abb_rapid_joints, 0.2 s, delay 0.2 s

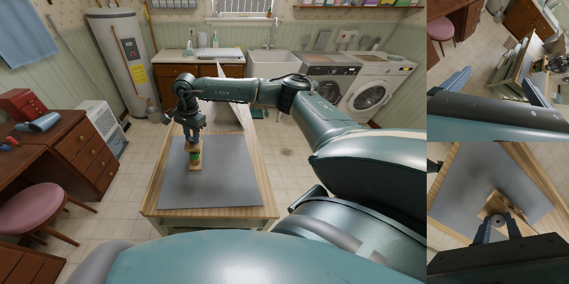R joints 82 42 -85 91 -96 90 -64, 504 -205 173, 1 0 -100, 92 40 0, 31. L joints -15 55 58 123 -83 93 9, 354 413 347, 65 -41 -64, -23 -91 35, 110. Torso joints 481. Base. Head -32 44. Camera 98 -44 573, 61 -38 -70, -54 -84 0
T_ROB_R: MoveAbsJ [82.0,41.6,-85.0,91.2,-96.3,89.7,-63.9], vmax, fine, tool0;
T_ROB_R: g_MoveTo 31.2;
T_ROB_L: MoveAbsJ [-14.5,55.2,58.2,123.4,-83.2,92.6,9.1], vmax, fine, tool0;
T_ROB_L: g_MoveTo 110.0;
Set_torso [481.4];
Set_base [0.0,0.0,0.0];
Set_head [-32.4,44.2];

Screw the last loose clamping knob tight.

T_ROB_R: MoveAbsJ [81.5,41.5,-84.3,90.9,-96.6,90.0,-12.9], vmax, fine, tool0;
T_ROB_R: g_MoveTo 26.2;
T_ROB_L: MoveAbsJ [-14.5,55.2,58.2,123.4,-83.2,92.5,9.1], vmax, fine, tool0;
Set_base [0.0,0.1,0.0];
